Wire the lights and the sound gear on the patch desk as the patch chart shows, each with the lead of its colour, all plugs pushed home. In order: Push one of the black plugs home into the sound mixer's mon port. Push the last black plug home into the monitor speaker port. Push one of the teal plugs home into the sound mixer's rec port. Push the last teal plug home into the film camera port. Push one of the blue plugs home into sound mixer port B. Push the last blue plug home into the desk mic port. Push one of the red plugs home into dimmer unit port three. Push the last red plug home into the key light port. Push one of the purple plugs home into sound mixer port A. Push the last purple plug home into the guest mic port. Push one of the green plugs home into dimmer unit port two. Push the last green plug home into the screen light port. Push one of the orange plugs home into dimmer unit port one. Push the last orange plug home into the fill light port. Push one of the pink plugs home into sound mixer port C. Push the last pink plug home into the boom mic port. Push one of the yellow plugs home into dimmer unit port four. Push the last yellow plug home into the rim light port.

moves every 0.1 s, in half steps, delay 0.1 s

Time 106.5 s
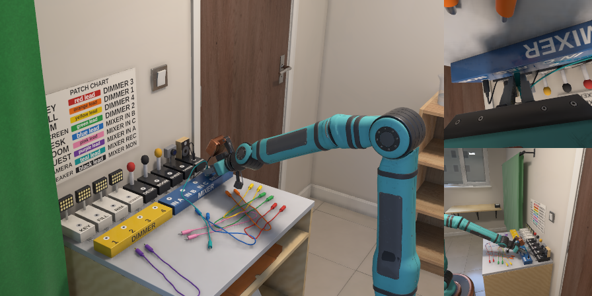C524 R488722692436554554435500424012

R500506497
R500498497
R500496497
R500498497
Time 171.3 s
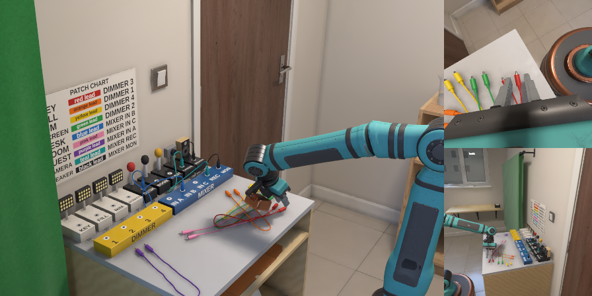C524 R555725642543584534562500422026

R502512501500498500494
R500524503500494500500
R500530503
R502524501
R501520498
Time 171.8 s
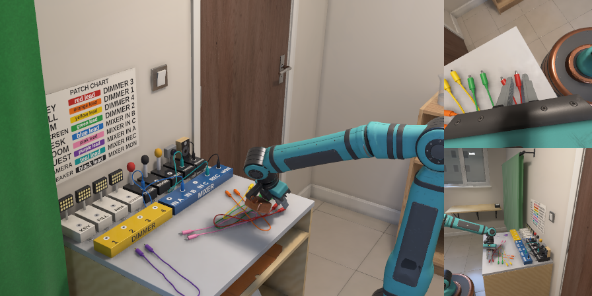C524 R555729643542584534564500423020

R501518498
R501516498
R503512500
R503506500
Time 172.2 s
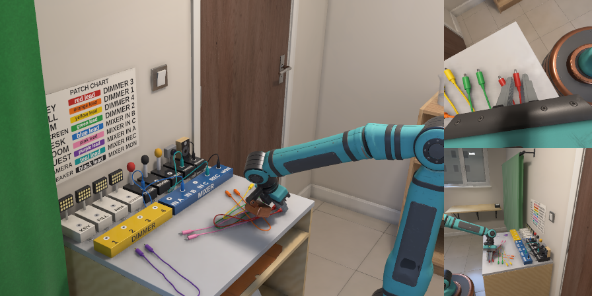C524 R555732643542584535564500423020

hold
hold
hold
R501498498502500501480
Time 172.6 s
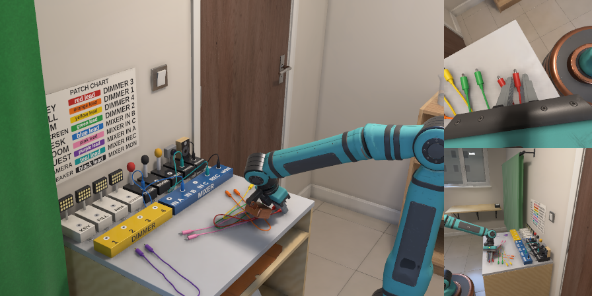C524 R555733643542584535564500423020

hold
hold
R501498498500500500500
hold
hold
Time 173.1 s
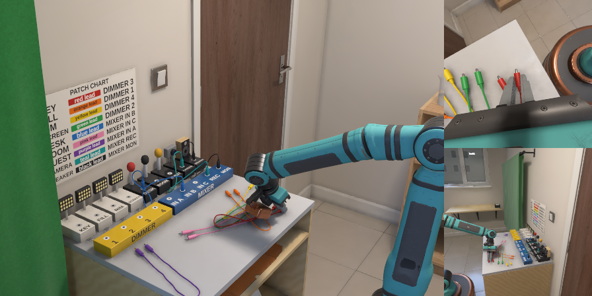C524 R555733643542584535564500423012

R501474498496500505500
R501446498491500511500
R495408493485502518500
R486382488481506526500
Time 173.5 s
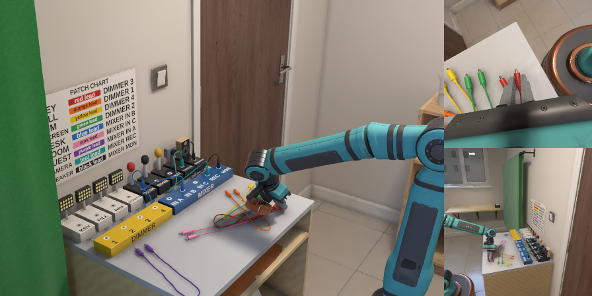C524 R555727642538587532564500423012

R472368477479512529500
R460364470476518532500
R445370459477524533500
R436376452478528533500
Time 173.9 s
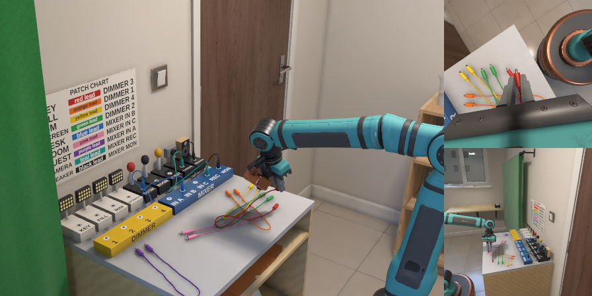C524 R549706638524595518557501418012

R430382446479530534500
R427382446480530535500
R427382446482532536500
R429380447483532536500
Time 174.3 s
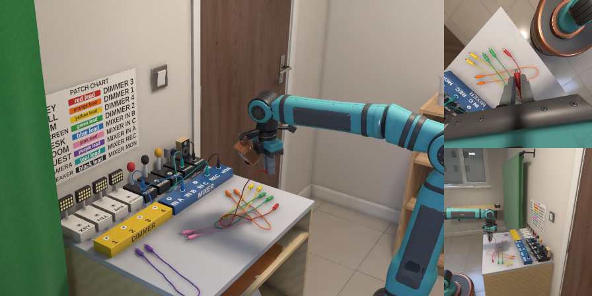C524 R539689631510599506545501411012

R436374452486532535500
R446366458486528533500
R460358469490526528500
R473354479492524525500
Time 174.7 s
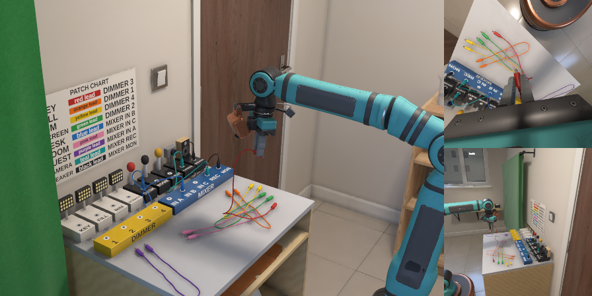C524 R528666623489599497527500404012

R487352488494522521500
R496350493495522519500
R499350496496520518500
R501350496499520518500
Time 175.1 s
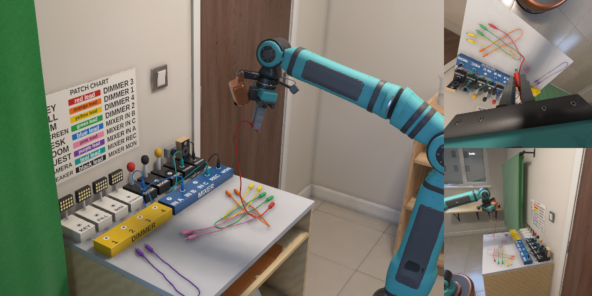C524 R526642622478597497515500401012

R500352498499518518500
R500352498500518518500
R500350500498518516500
R500352500499520516500
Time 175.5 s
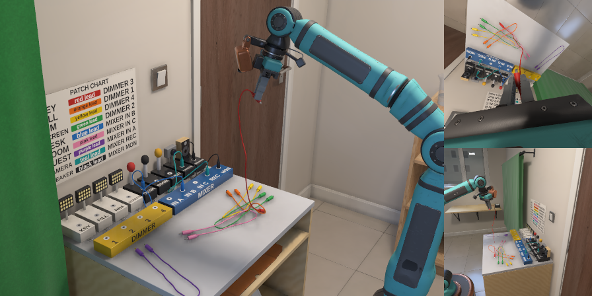C524 R526622622469595498507501400012

R500364498499518516500
R500382498500516514500
R502406498500512510500
R500430500500508508500
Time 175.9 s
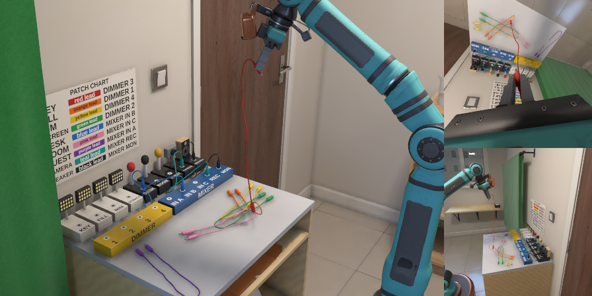C524 R526598621461592502496500400012

R500458500500506504500
hold
hold
hold
